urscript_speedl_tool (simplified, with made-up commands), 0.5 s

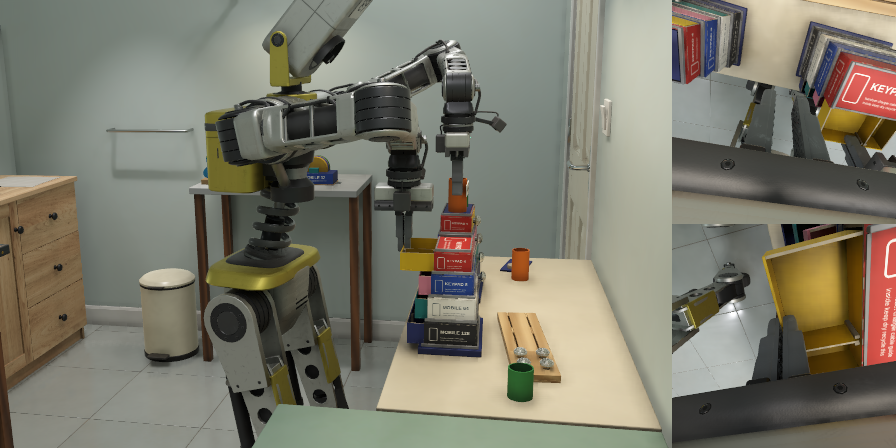R 128 387 1518, 1 100 1, 98 0 -19, 1. L 249 297 1637, 1 100 -1, -19 0 -98, 17. Base. Camera 577, 0 22 98, 100 2 0

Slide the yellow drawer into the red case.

right: speedl(in_tool([0.000, 0.009, 0.000, 0.00, 0.00, 0.00]), a=5)
right: rq_move(255)
left: speedl(in_tool([0.001, 0.000, 0.001, 0.00, -0.02, 0.00]), a=5)
left: rq_move(216)
set_base([0.000, 0.000, 0.000])
